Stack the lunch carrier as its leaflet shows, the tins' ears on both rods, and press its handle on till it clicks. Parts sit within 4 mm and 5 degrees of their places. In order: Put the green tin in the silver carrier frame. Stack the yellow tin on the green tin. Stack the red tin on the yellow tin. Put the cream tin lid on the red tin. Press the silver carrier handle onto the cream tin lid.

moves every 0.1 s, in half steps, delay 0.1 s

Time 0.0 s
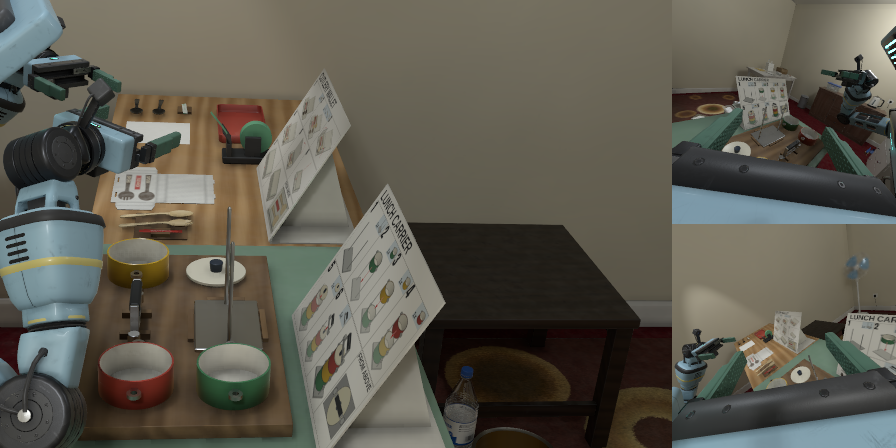C523 R440613587539506592591514461110e427673492 L403631678574507434434495425110e312686709

hold
B500501500
B499505500
B498510500
B497515500
B496520500
B495524500
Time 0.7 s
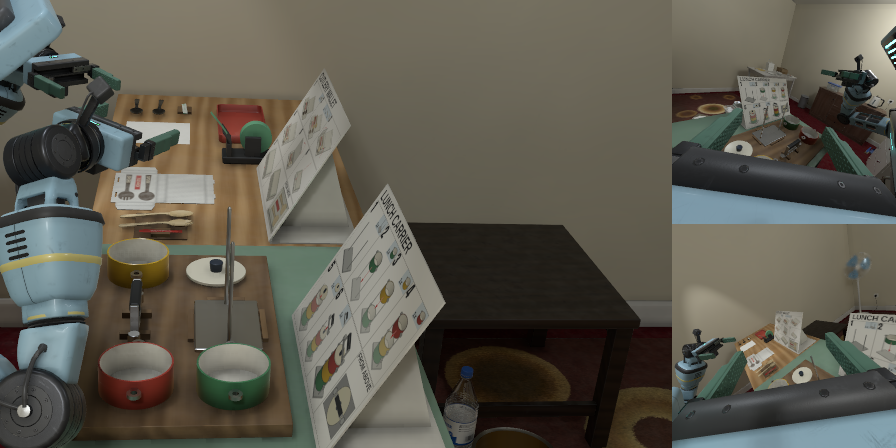C523 R439613591538506592591514461110e426673496 L402631682574507434434495425110e311686713

B495528500
B494531500
B494533500
B493535499
B493537499
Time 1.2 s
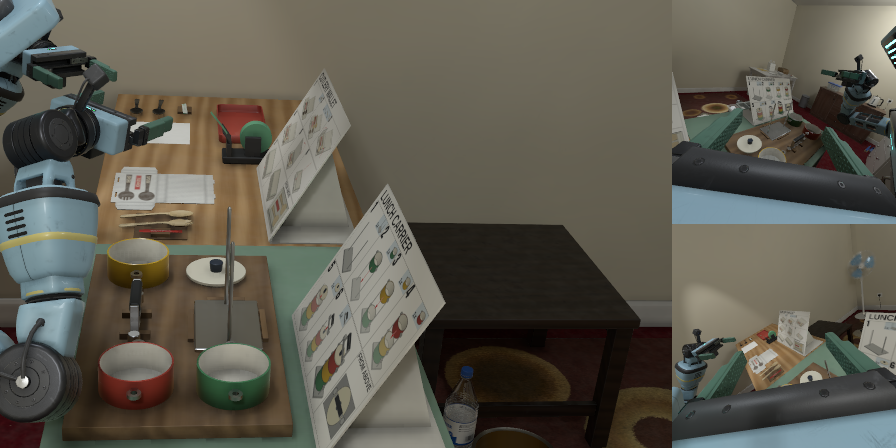C523 R434613607539506592591514461110e420673515 L397631699574507434434495425110e305686731

B493538500
B493537500
B493536500
B493535500
B493533500
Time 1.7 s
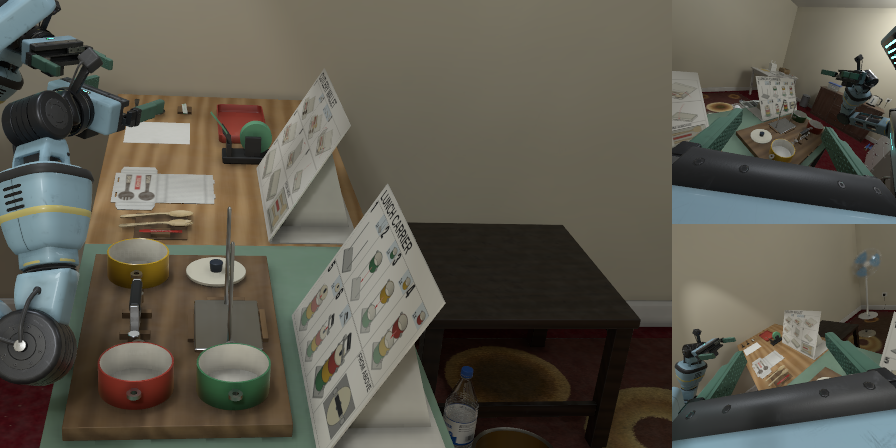C523 R428613625539507592591514461110e415673530 L392631716574507433434495425110e301686747

B494531500
B495527500
B495523500
B496519500
B497515500
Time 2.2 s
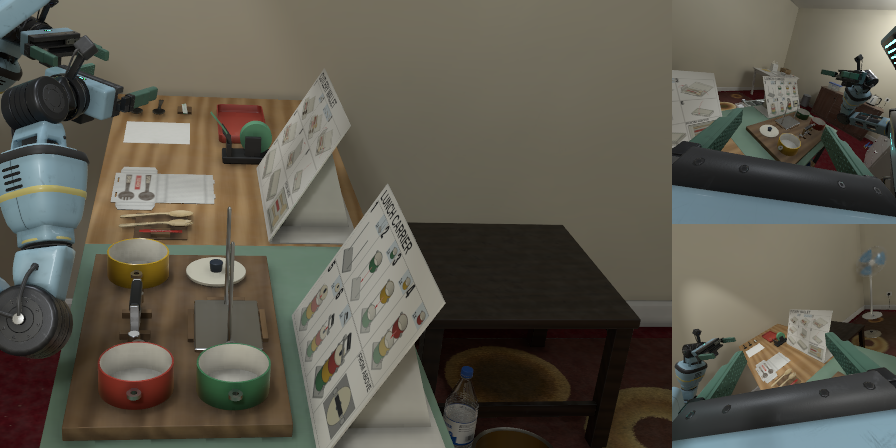C523 R423613640539507592591514461110e410673546 L387631732574507433434495425110e296686762

B498510500
hold
hold
hold
hold
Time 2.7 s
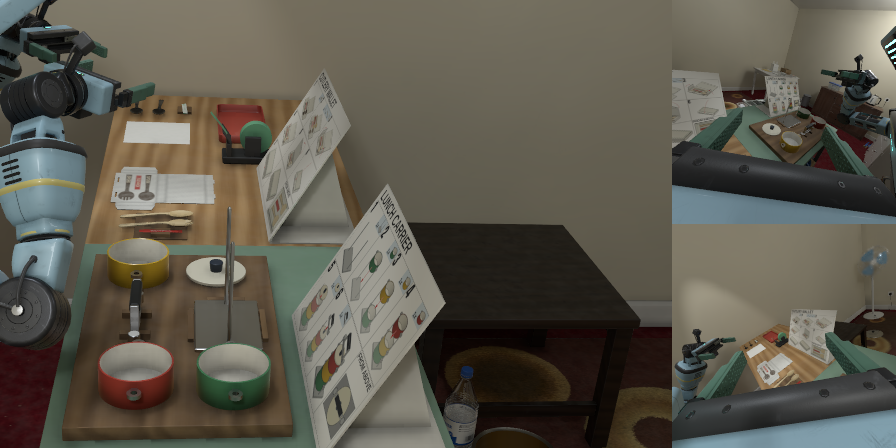C523 R422613645539507592591514461110e409673550 L385631736574507433434495425110e294686767

hold
hold
hold
R508516484495500502460
R519534465488500504460
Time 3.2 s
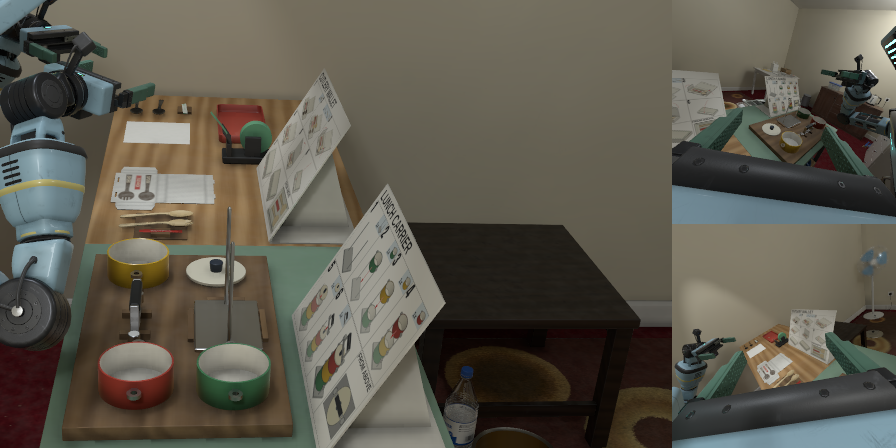C523 R422613644539506592591514461110e409673550 L385631736574507433434495425110e294686767

R533552444478500507460
R540566432473498509460
R543574424471498511460
R546578421469500510471
R546576421467500509500
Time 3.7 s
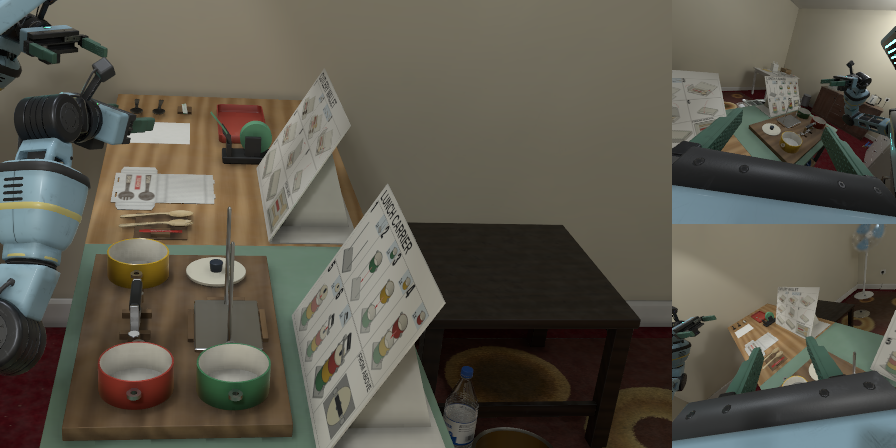C523 R432630627537530588590512458045e399675531 L385631736574507433434495425110e294686767

R544576420468498512500
R544576420468498512500
R545576418468500512500
R545576418467500509500
R545576418467500509500
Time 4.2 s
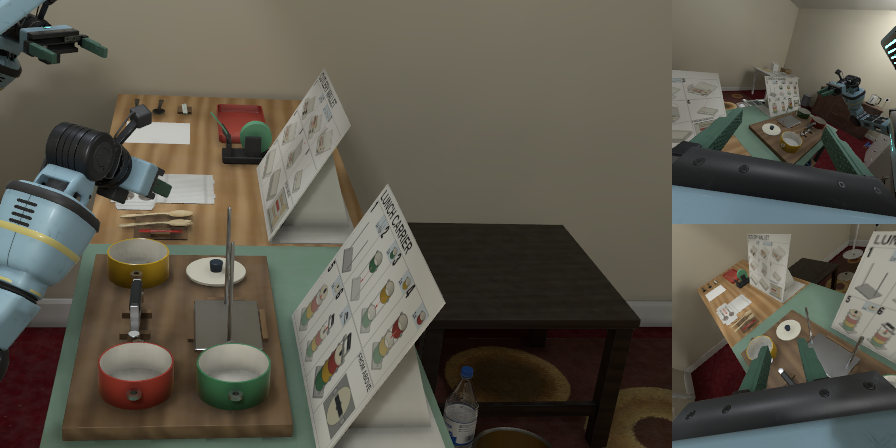C523 R444650606532557575590508456038e392672520 L385631736574507433434495425110e294686767

R544578420468500512500
R546578421468500512500
R547580424466500511500
R549582431467500509500
R551584448469500510500
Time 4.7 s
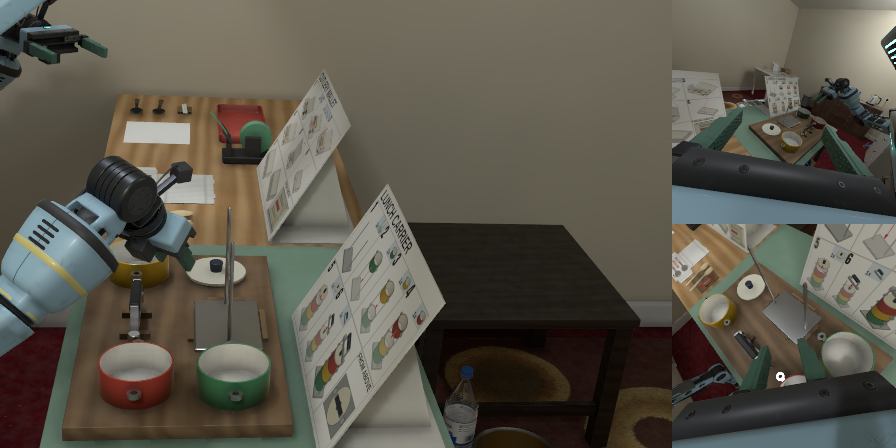C523 R456671585524580555589503455038e391670517 L385631736574507433434495425110e294686767

R548584467471500511500
R540568485476500508500
R527546497483500505500
R515522501491500501500
hold
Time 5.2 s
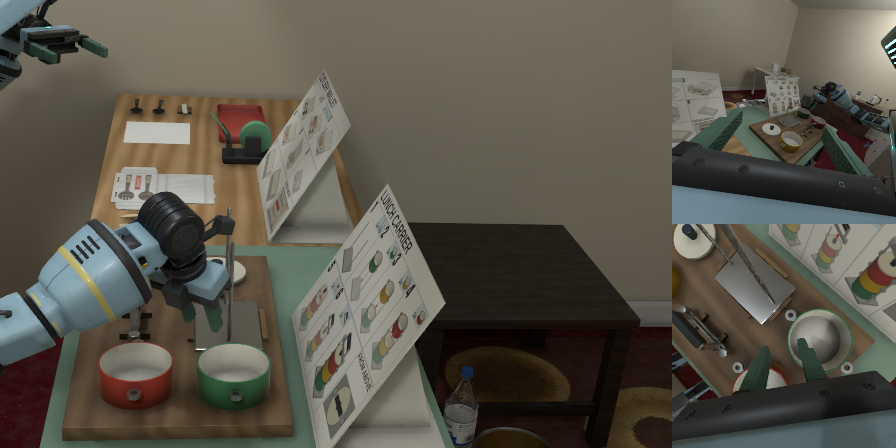C523 R466688579518591538589501455038e395670523 L385631736574507433434495425110e294686767

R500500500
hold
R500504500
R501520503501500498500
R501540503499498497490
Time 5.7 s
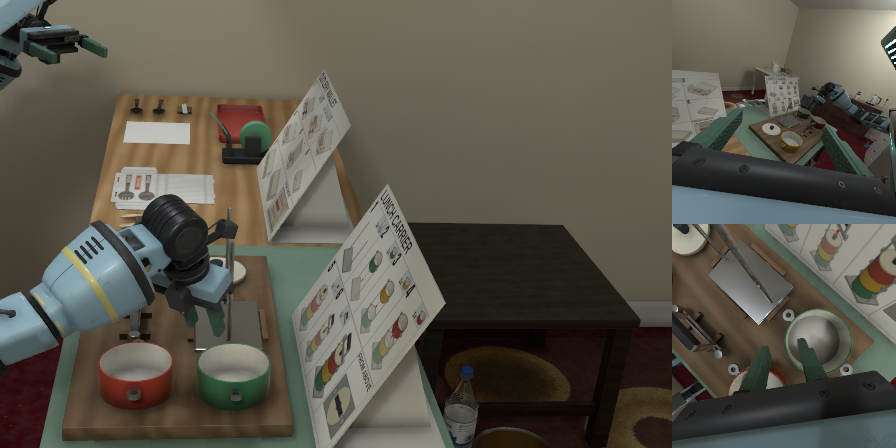C523 R467689579518591536589500455038e395671523 L385631736574507433434495425110e294686767

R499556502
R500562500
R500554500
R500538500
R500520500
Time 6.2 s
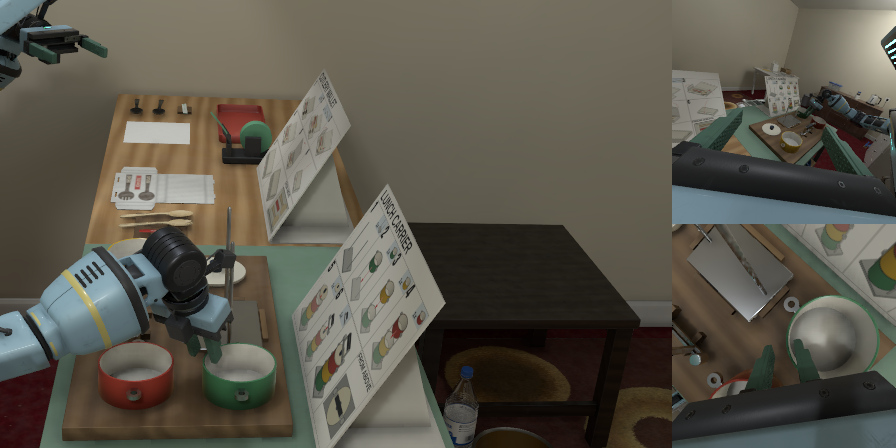C523 R467703579519591536590499456028e393676523 L385631736574507433434495425110e294686767

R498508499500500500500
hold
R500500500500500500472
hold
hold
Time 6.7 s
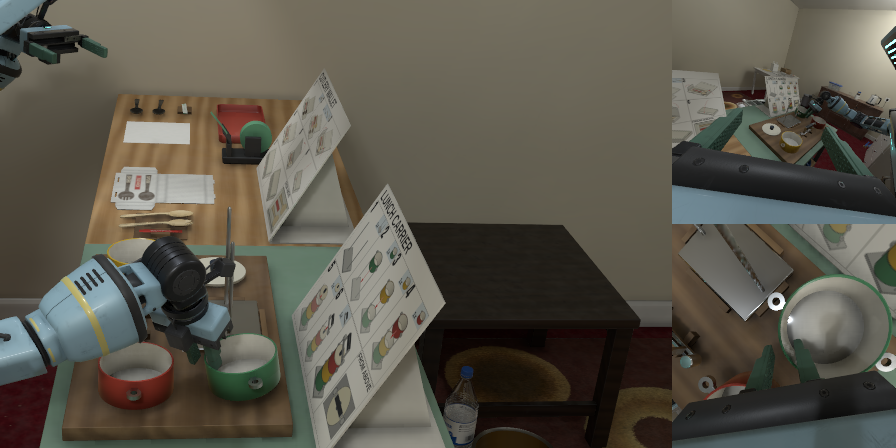C523 R467705579519591536590499456024e392677522 L385631736574507433434495425110e294686767

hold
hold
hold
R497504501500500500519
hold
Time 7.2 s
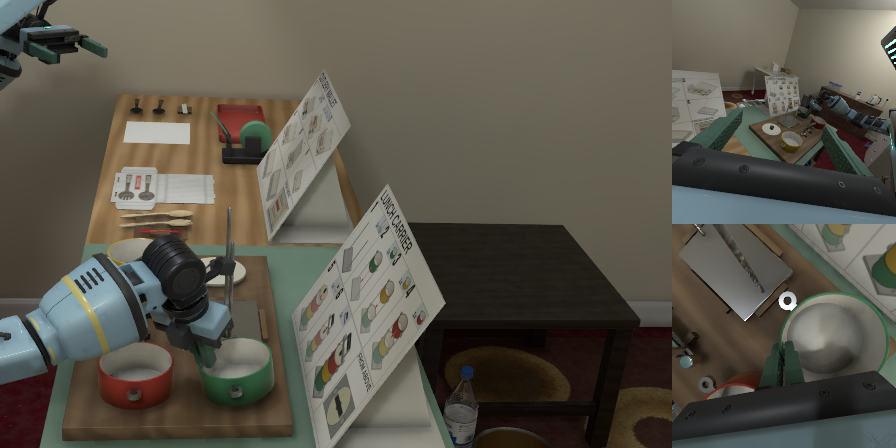C523 R467705579520591536590498456005e392677522 L385631736574507433434495425110e294686767

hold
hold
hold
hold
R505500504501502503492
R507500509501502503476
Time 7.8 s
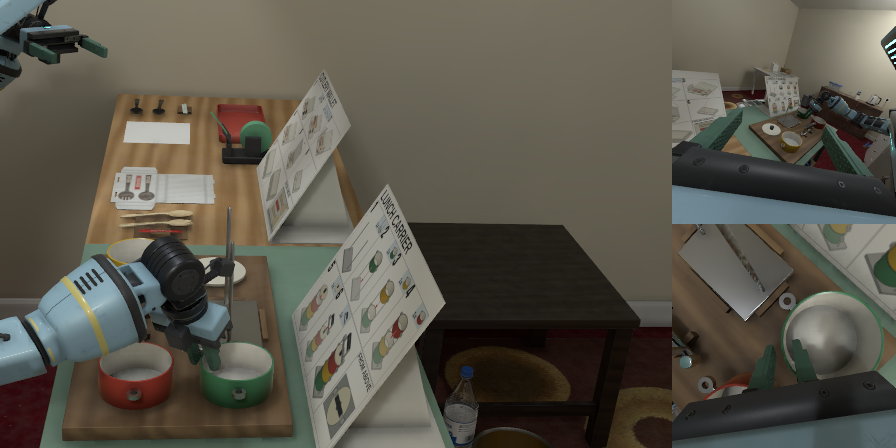C523 R467705579519591536590498456024e392677522 L385631736574507433434495425110e294686767

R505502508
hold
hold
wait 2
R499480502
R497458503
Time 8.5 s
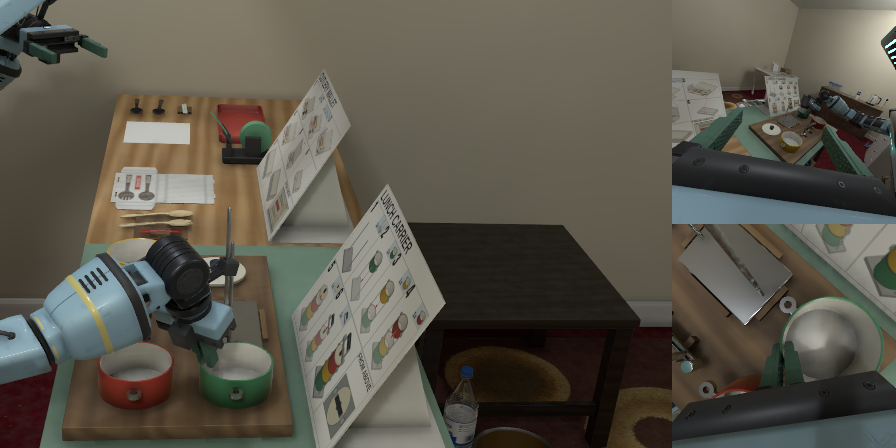C523 R468705580519591536590499455005e393676524 L385631736574507433434495425110e294686767

R486432510
R467420520500498500500
R447420529
R432430539500498500500
R427434543
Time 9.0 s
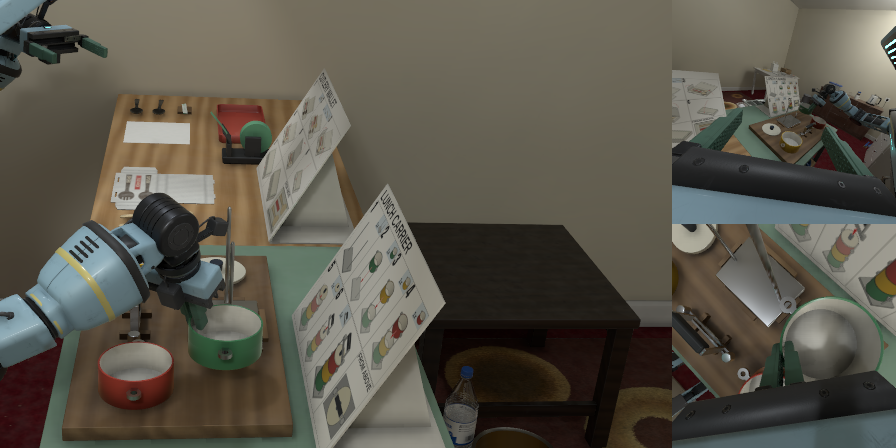C523 R461689584518591536590499456005e395672523 L385631736574507433434495425110e294686767

R426434545500498500500
R431434549e514470503
R441434557502496501500e521452508
R457434570e533444525
R477436579e544442544
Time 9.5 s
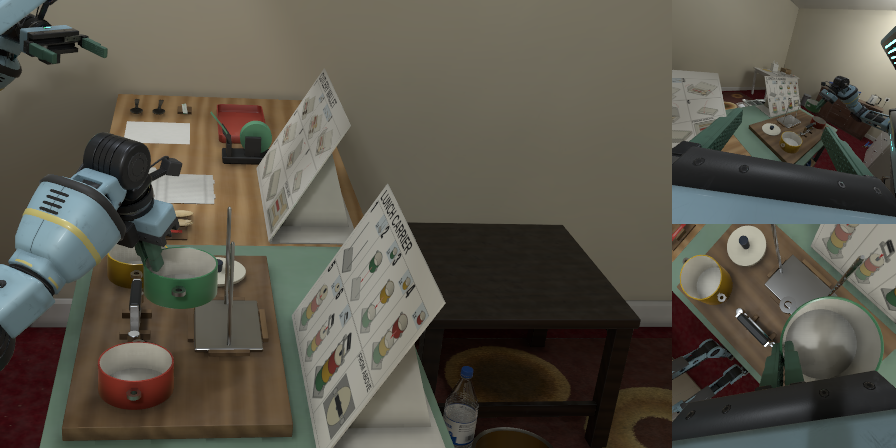C523 R443672597518591537590499457005e397664523 L385631736574507433434495425110e294686767

R503446586500498500500e548444560
R527454589e547456575
R544472582501496498500e541470579
R551492570
R544510542
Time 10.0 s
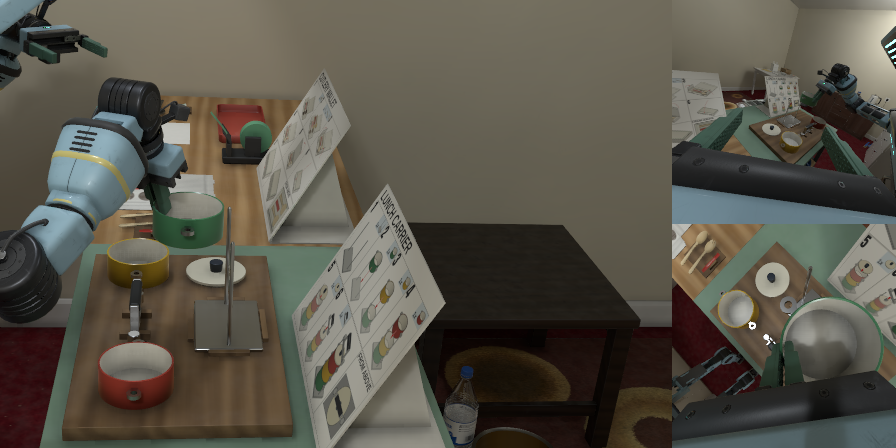C523 R446659621516591537592500460005e411651543 L385631736574507433434495425110e294686767

R532518516
R519514501
R507508498
hold
R502502501
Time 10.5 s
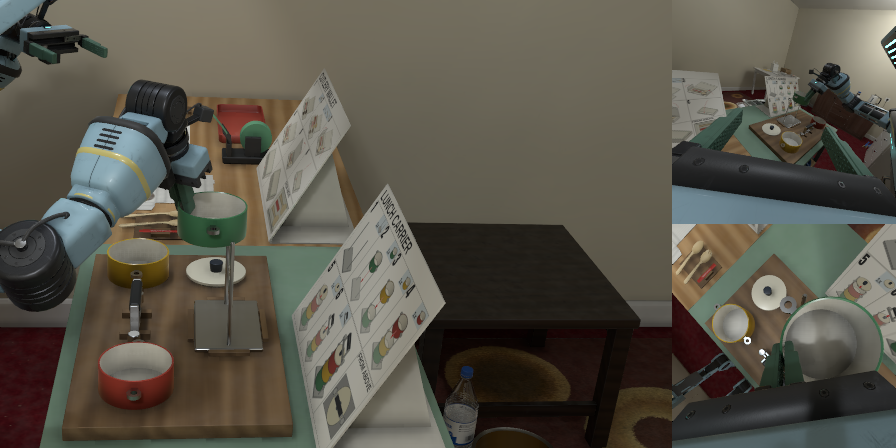C523 R452661625517591537592499460005e412652546 L385631736574507433434495425110e294686767

hold
hold
hold
R517500500
R535502502
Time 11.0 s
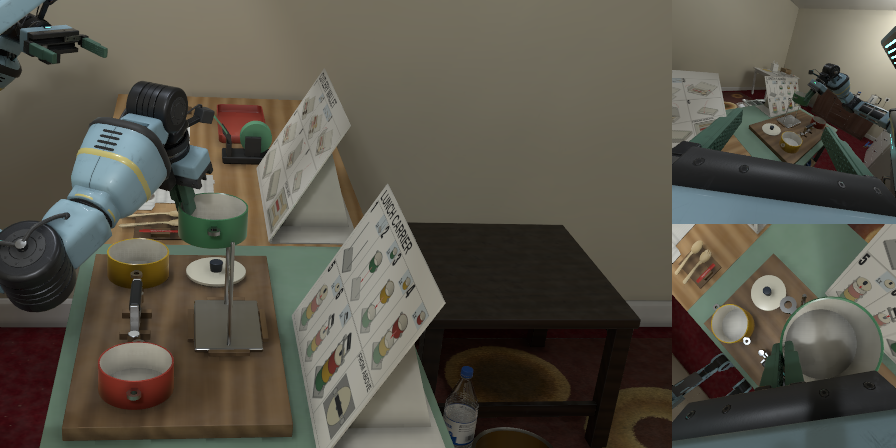C523 R453662625517591537592499460005e412652546 L385631736574507433434495425110e294686767

R537506503
R529512502500500500500
R515516499
R504520499
R500522500
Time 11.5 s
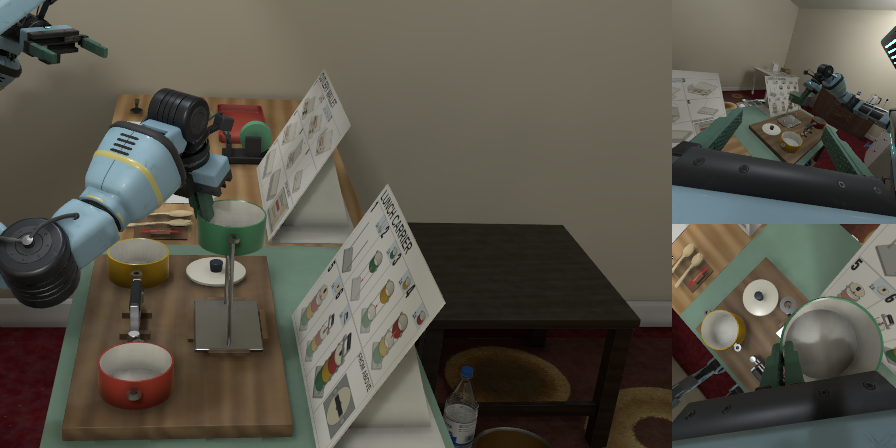C523 R460665625516591537592500460005e413652549 L385631736574507433434495425110e294686767

R500528500
R501542498
R501558498
R501574498
R500580500
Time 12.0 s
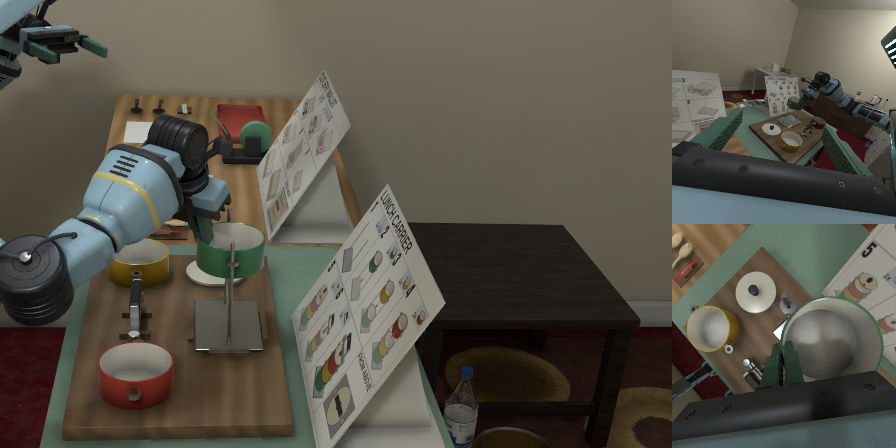C523 R460677625517591538592500460005e411658547 L385631736574507433434495425110e294686767

R500584500
R501582498
R501574498
R501560498
R503546499
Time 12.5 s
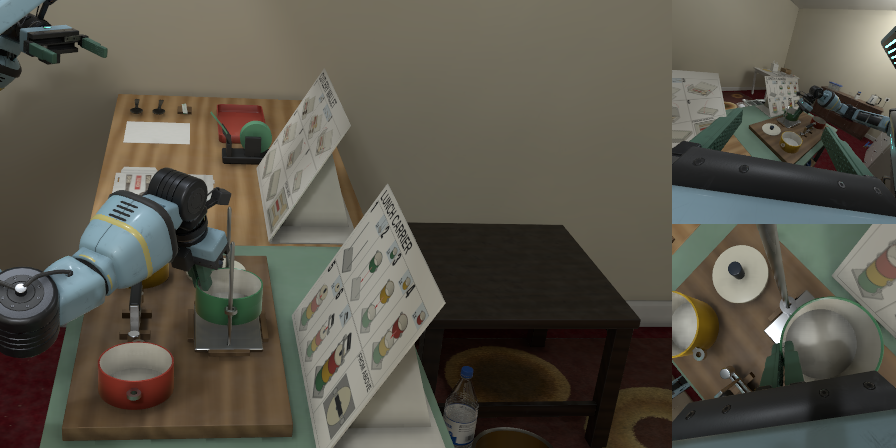C523 R460698625516591538592500460005e408669544 L385631736574507433434495425110e294686767

R502530501
R500516500
hold
hold
R500504500499500502517
hold
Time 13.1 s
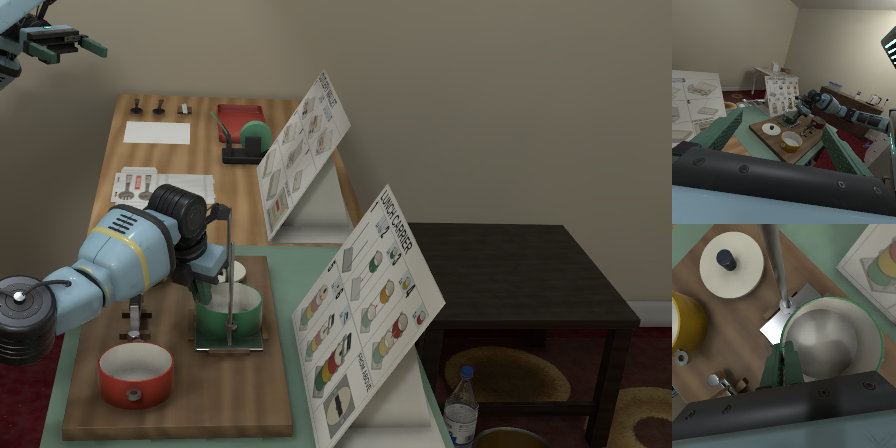C523 R460703625517591537592500460005e407672544 L385631736574507433434495425110e294686767

R500504500500500500500
hold
hold
R500498500
hold
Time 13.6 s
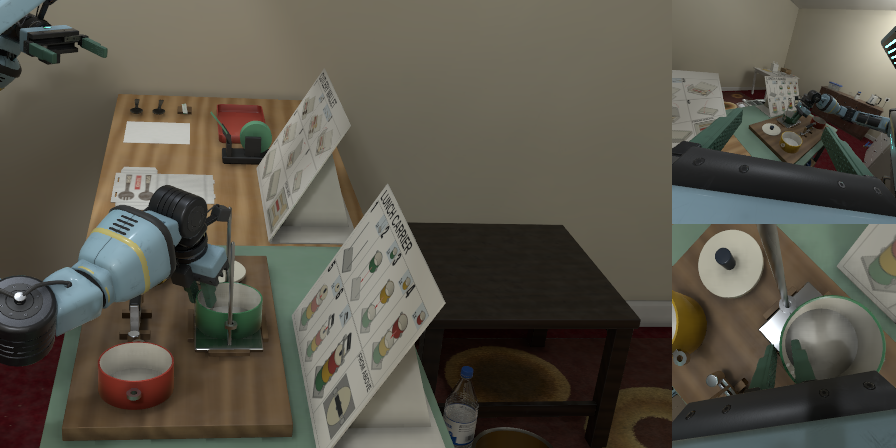C523 R460704625516591537592500460022e407672544 L385631736574507433434495425110e294686767

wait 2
R500478500
R497456501
R484434509
R466428522499500502516
R440442536497502501500
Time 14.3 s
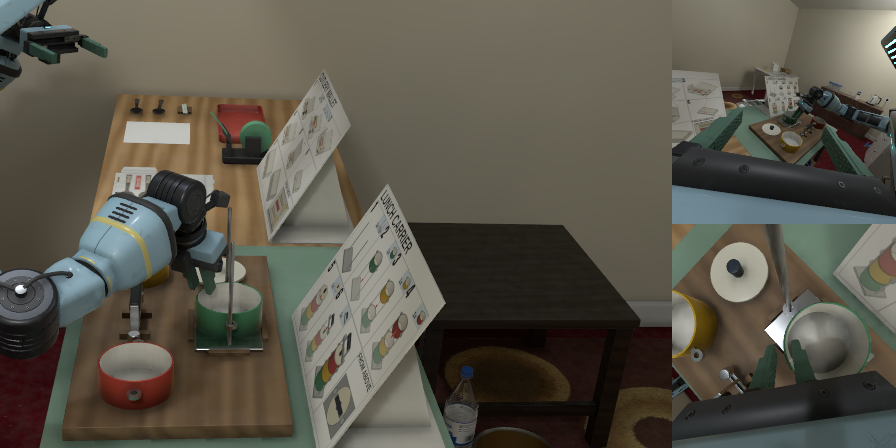C523 R459695626517591537592500460022e408668544 L385631736574507433434495425110e294686767

R421466548496502501500
R412480553495502502500
R412482555495502502500
R414488560495502502500
R416494565497502503500
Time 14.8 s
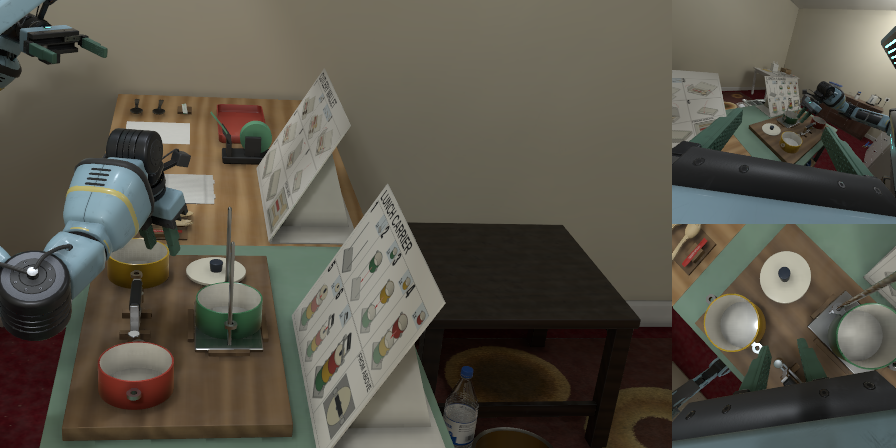C523 R437685640516593533591499458038e412665553 L385631736574507433434495425110e294686767

R424506574497502503500
R435516578495502502500
R446526583
R457528578497502501500
R467526560497502501500
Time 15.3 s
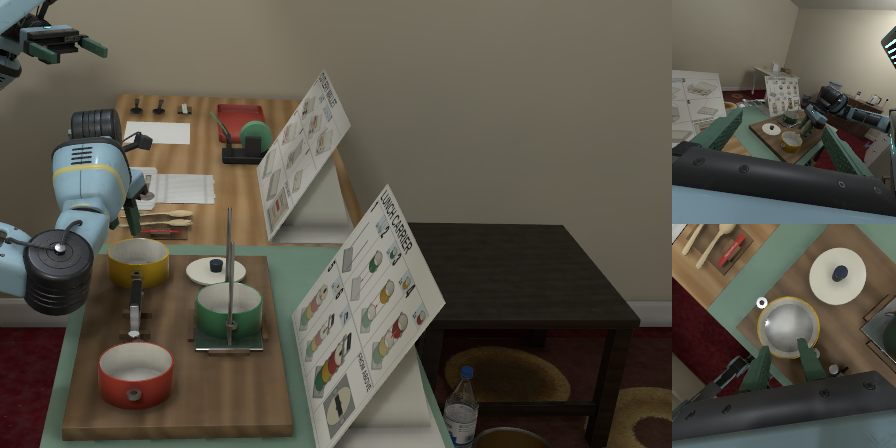C523 R420688658515594530590499457038e414665570 L385631736574507433434495425110e294686767

R479516541497500501500
R491508520
R498502506
hold
hold
